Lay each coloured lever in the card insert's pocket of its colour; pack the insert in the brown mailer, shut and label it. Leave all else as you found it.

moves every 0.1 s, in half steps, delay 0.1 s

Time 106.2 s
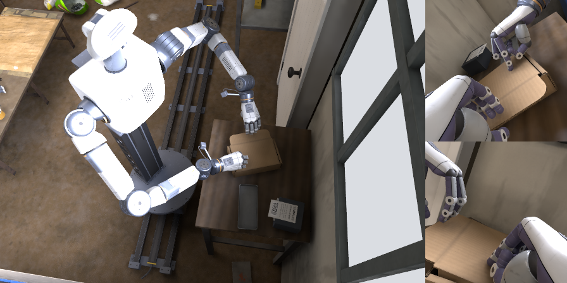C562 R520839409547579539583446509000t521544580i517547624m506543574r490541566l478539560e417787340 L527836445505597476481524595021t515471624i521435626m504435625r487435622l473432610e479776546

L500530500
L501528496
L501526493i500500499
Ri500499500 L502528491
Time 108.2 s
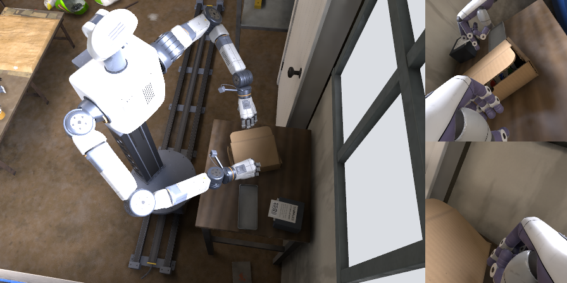C562 R535832393546581535582446517000t521544580i518547624m506543574r490541566l478539560e424778338 L523834454501600493480507598021t515471624i521435626m504435625r487435622l473432610e483765550

R525508477
Ri500502501
R501500498i500502501
hold
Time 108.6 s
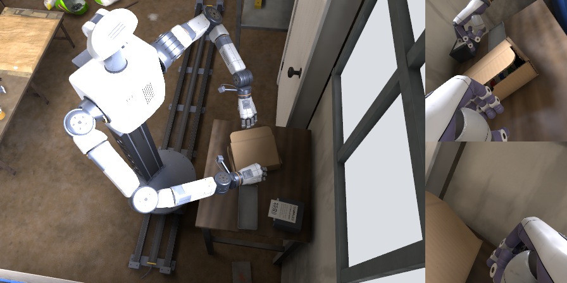C562 R538833390546582534582446518000t521544580i518547624m506543574r490541566l478539560e425779340 L523834454502600493480507598021t515471624i521435626m504435625r487435622l473432610e483765550

R502504501 L500500500t500495500i500506500m500505500r500505500l500505500
R500522503 L501498498
R498544506498502499500 L502496494502500501500i500506500m500505500r500505500l500506500
R498556509 L506492481504502501500t500496500i500506500m500505500r500505500l500506500
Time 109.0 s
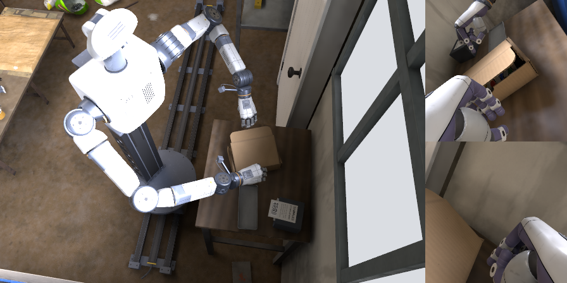C562 R538837391547582534582446518000t521544580i518547624m506543574r490541566l478539560e424784344 L523834453501600493480507598011t515467624i521441626m504440625r487439622l473438610e483765550

R499552507 L511488470509502502500t500496500i500506500m500505500r500505500l500506500
R498534511 L512490465510500501500t500496500i500507500m500505500r500505500l500506500
R495516517 L509498468507500501500t500496500m500505500r500505500l500505500
R497502513 L505504470500500500500t500496500m500504500r500505500
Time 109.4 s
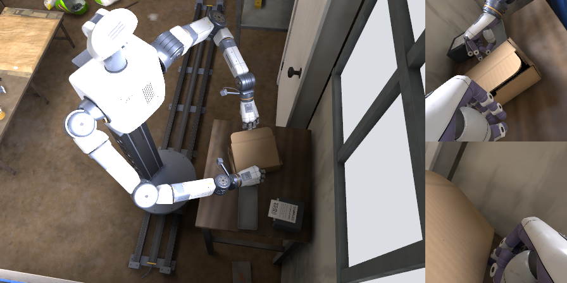C562 R538845393547582533582446518000t521544580i518548624m506543574r490541566l478539560e423791350 L525832447500600499481501598000t515462624i521448626m504450624r487446622l473445610e489768545

L505506467496500499500t500496500
L506508463493500499500t500498499i500502499
L507508461491500498500t500494498i500503499m500495502
Ri500499500 L509508463490502499500
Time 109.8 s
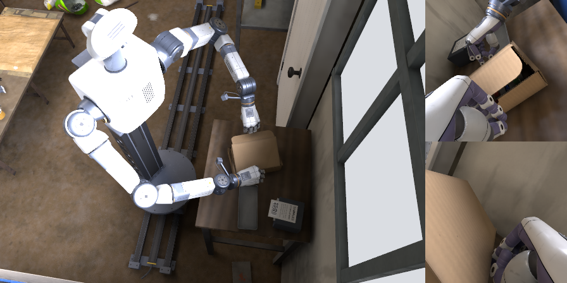C562 R538845393547582532582446518000t521544580i517548625m506543574r490541566l478539560e422791350 L526833440501600495481506598000t515461624i521450625m504455623r487449622l473447610e489775541

L506508466490502499500m500496502
L505508470489500498500
L505508473484500497500
L504508474480500496500
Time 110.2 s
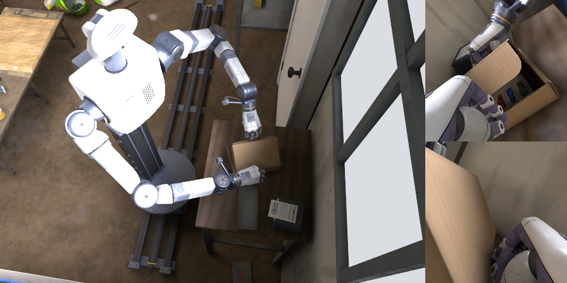C562 R538844393547582533582446518000t521544580i517548624m506543574r490541566l478539560e423791350 L527835434503599485481515597000t515460624i522449626m505453624r487449622l473447610e488781537

L504510477477500496500
L504510477474500496500i499503499
R499500507 L503510479476500495500
L503510479477500496500
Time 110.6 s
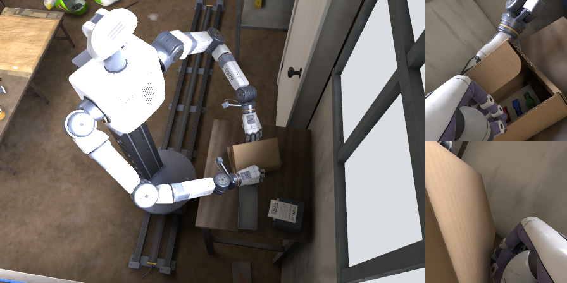C562 R538844393547582533582446518000t521544580i517547624m506543574r490541566l478539560e423791350 L528836428506595468482532593000t515460624i521449626m504453624r487449622l473447610e485784537

L504512480477500496500
Ri500501500 L506512478476500495500
L506510481477498496500
L503508487486498498500
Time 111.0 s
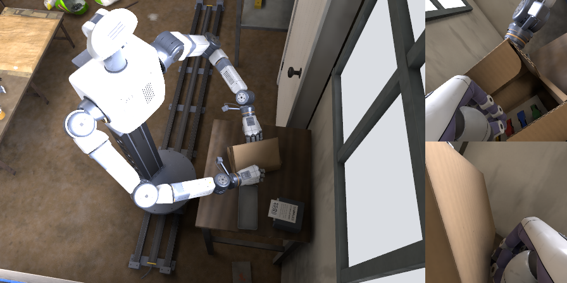C562 R538844394547582533582446518000t521544580i517547624m506543574r490541566l478539560e423791350 L529837423509588453484548586000t515460624i521449626m504452624r487449622l473447610e479791534

Ri499502501 L501506498
Ri500502500 L497500519506500500500
Ri499503501 L494498537513500503500
L493496550516500503500
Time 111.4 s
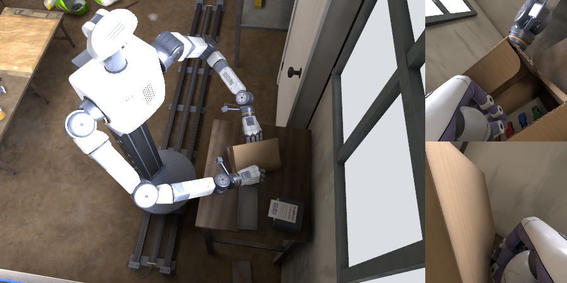C562 R538845394547582533582446518000t521544580i517547624m506543574r490541566l478539560e423791350 L529837426509588454483547587000t515460624i521449626m504452625r487449622l473447610e479789536

R500498503 L492494554516500503500
R502488491 L491492556516500503500
R504476480502500501500 L489488555516500503500
R502458486504502501500i500499500 L488484559514500502500
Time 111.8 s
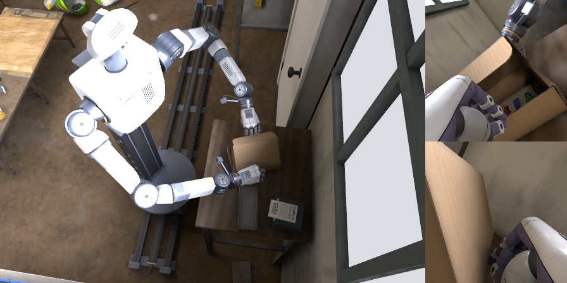C562 R538842392547582533582446518000t521544580i517550625m506543574r490541566l478539560e423789348 L527836438507593464482536591000t515460624i521449626m504451625r487449622l473447610e480777545

R497442503507504501500 L492476554511500502500e505430537
R493432517508506499500i500499500 L501458530e513438525
R490430523510506501500i500499500 L510440501499502502500e518458510
R491436529509506502500e522430466 L515438486496502499500
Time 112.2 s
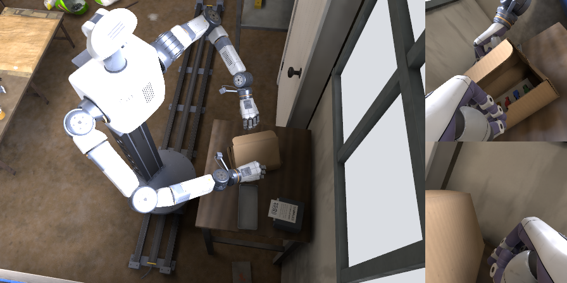C562 R537829395548580536583445511000t521544580i517548625m506543574r490541566l478539560e425778339 L526827445506595468482532593000t515460624i521449626m504451625r487449622l473447610e482765550

R489446533507504501500e523438477 L513448485496500499500
R489472540504502501500 L508470491
R490496545
R495504530
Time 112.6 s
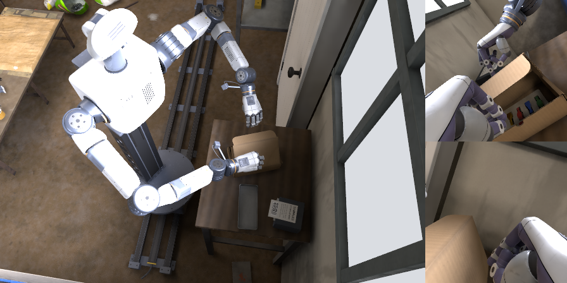C562 R535822403548579538583445508000t521544580i517548624m506543574r490541566l478539560e429769337 L528820443507594467482534592000t515460624i521449626m504451625r487449622l473447610e485762550

hold
hold
L498500499
R499502502 L500502497
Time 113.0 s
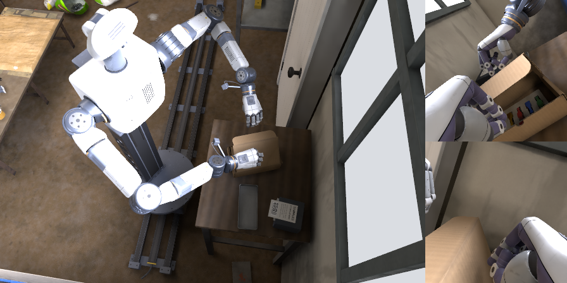C562 R535822404548579538583445508000t521544580i517548624m506543574r490541566l478539560e430769337 L528820443507594466482534592000t515460624i521449626m504451625r487449622l473447610e484762550

R499510510503498500500 L500508484497498500500
R498518517503496500500 L502514473496498499500
R497520521 L505518467496498499500
R496520520 L505520470496498499500
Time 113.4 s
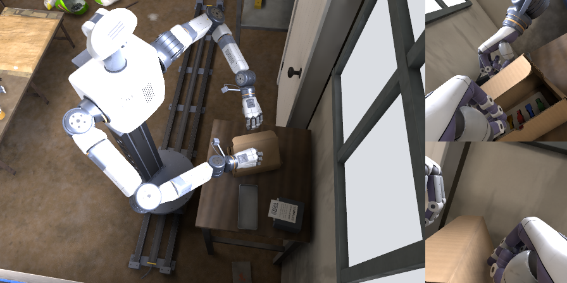C562 R534825407547579540583445509000t521544580i517548625m506543574r490541566l478539560e429773340 L529823438507593464481536591000t515460624i521449626m504451625r487449622l473447610e487765548

R496518520 L503520476
R496518520 L502520483
R498512514 L502518489496500499500
R499510510 L504516493493498499500
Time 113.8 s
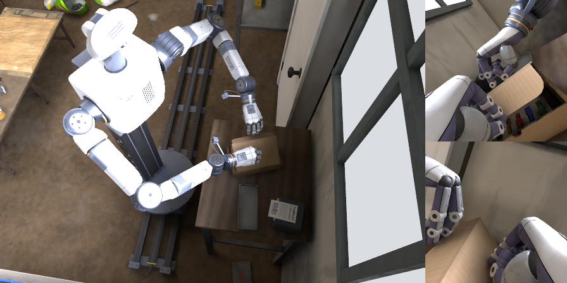C562 R533828411548578540583445508000t521544580i517548625m506543574r490541566l478539560e429776342 L529827434508592462481538590000t515460624i521450625m504451625r487449622l473447610e487771545

L502516494491498498500i500502499
R499502502 L502514491490500496500
R499502502 L501514490487500497500i500501499e472542489
L502516489486500498500t501496499e469546486
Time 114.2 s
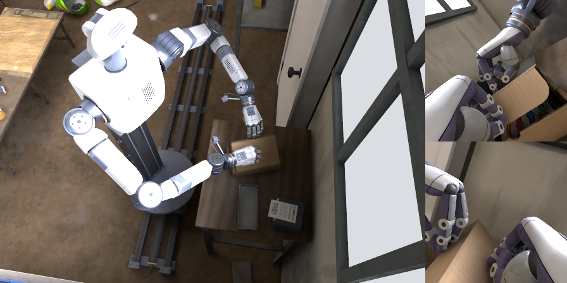C562 R533829411548578540583445508000t521544580i517548625m506543574r490541566l478539560e429777342 L530829432510589456481545587000t515460624i521450625m504451625r487449622l473447610e482778543

R502504501i500499500 L502514489486500498500e466548481
L503510487489500498500e466548478
R500502503 L502508489490500496500t500497499e470542479
L502506489491500498500
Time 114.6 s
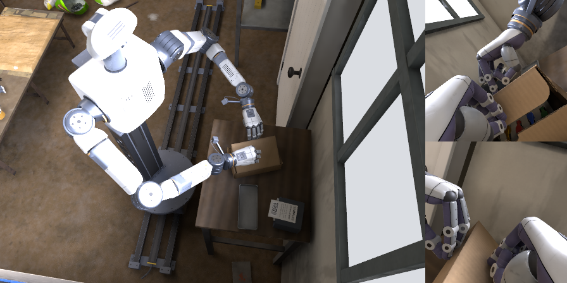C562 R533829411548578540583445508000t521544580i517547624m506543574r490541566l478539560e429777343 L530832430511584448482553583000t515460624i521450625m505453624r487449622l473447610e475788539

L502504491
hold
hold
L500500497500502500500
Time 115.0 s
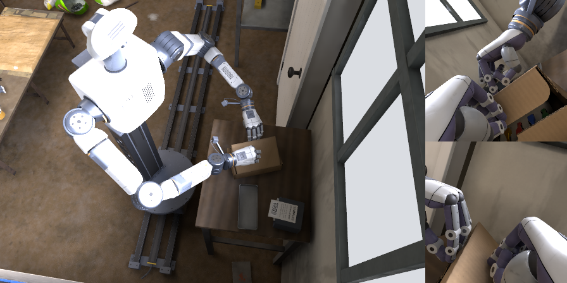C562 R533829411548578540583445508000t521544580i517547624m506543574r490541566l478539560e429777343 L530832429512583446482556581000t515460624i521449625m505454624r487449622l473447610e474790538

R499504502
hold
L500502497
R500506503 L501506498
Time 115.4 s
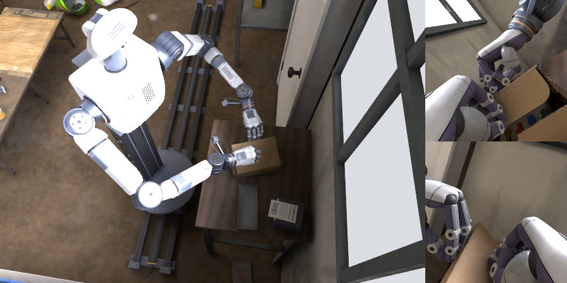C562 R533829411548578540583445508000t521544580i517548624m506543574r490541566l478539560e429777343 L530832429512583446483556581000t515460624i521449625m505454624r487449622l473447610e473790538

R502510501 L501510498
R500514500 L503514497
R500516500i500501500 L501518496
R500516503 L500518500i500503499
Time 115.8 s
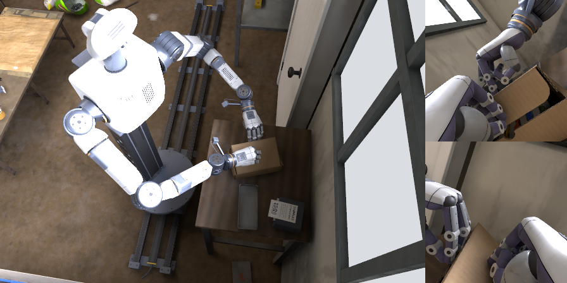C562 R533831411548578540583445508000t521544580i517547624m506543574r490541566l478539560e428779344 L531835429512583446483556581000t515460624i521449625m505454624r487449622l473447610e472792536

R500516506 L499516504
R499516507i500502501 L499514504
R498516506i500501501 L499512504
R498512506i499503501 Lt500496499
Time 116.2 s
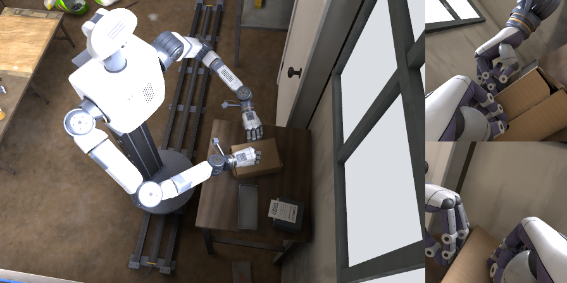C562 R533833412548578540583445508000t521544580i517548625m506543574r490541566l478539560e428782345 L530838430512583445483556581000t515460624i522450625m505453624r487449622l473447610e470794535

R499510504i500501500 L502502501
R502510504 L499498513
R502510504i500499500 L496492526
Ri500498500 L492480533
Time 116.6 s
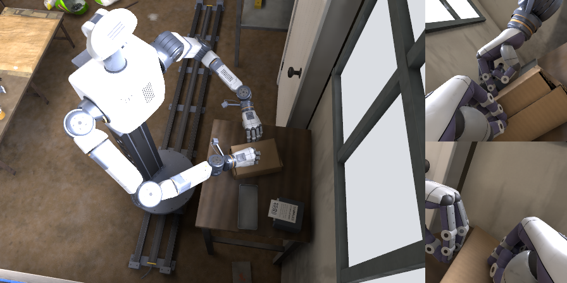C562 R533835412547578540583445509000t521544580i517548625m506543574r490541566l478539560e427783346 L530837433512583446483556581000t515459624i522450625m504451625r487449622l473447610e468794537

R500504503 L492470536t501496499
Ri499500500 L494464532
Ri500501500 L496464526
L498478514
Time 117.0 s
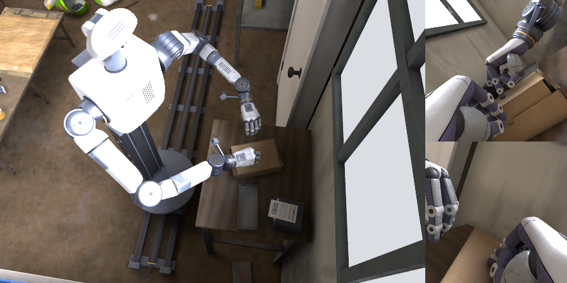C562 R533835413548578540583445509000t521544580i517548625m506543574r490541566l478539560e427784347 L528830439512583446483556581000t515459624i522449625m504451625r487449622l473447610e466788543

Le503490508
Ri499503501 L501500498t500497499
Ri499503501
R500504500
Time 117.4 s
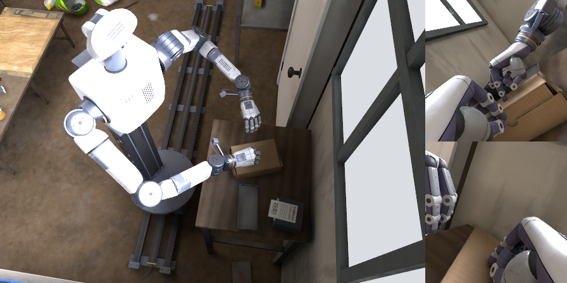C562 R533835413547578540583445509000t521544580i517550625m506543574r490541566l478539560e427784347 L528829440512583446483555581000t515459624i522449625m504451625r487449622l473447610e467787544

R503512497500502500500i500501500
R504522495500504500500
R504526498i500501500
R503526500i500496499
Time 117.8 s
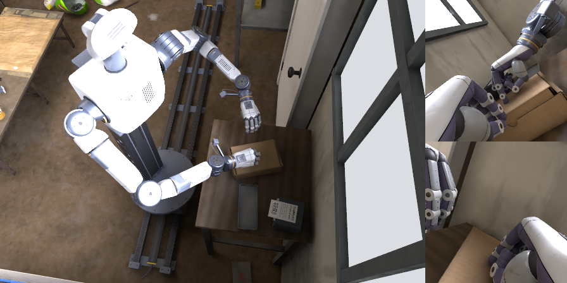C562 R534838412548578539583445507000t521544580i517551625m506543574r490541566l478539560e426787349 L528829440512583446483555581000t515459624i522449625m504451625r487449622l473447610e467787544

R501518498i500495499
R500506497
R500478497i500497499e514468481 L500500500i499502499
R501454498i501497498e526444467
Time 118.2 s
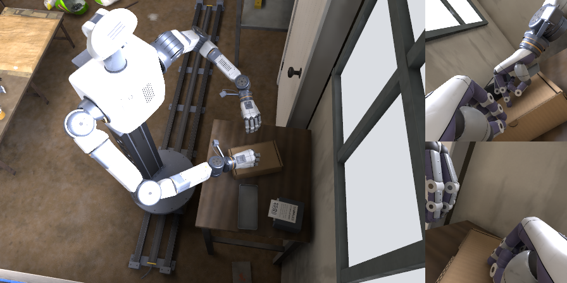C562 R533839412548578539583445507000t521544580i517547624m506543574r490541566l478539560e426787349 L528829440512583446483556581000t515459624i521449625m504451625r487449622l473447610e466787544

R501440498i500499500
R498446499i500501500
R500466500 Li500503499
Ri500503501
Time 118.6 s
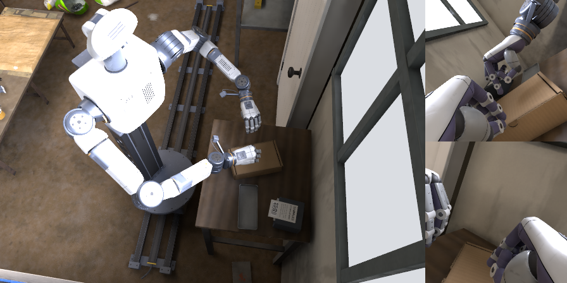C562 R534828412548578539583445507000t521544580i518546624m506543574r490541566l478539560e430776343 L528829440512583446483556581000t515459624i521449625m504451625r487449622l473447610e466787544

hold
R500500500
Ri500499500
Rt500501508i499507502
Rt498492529i497527504
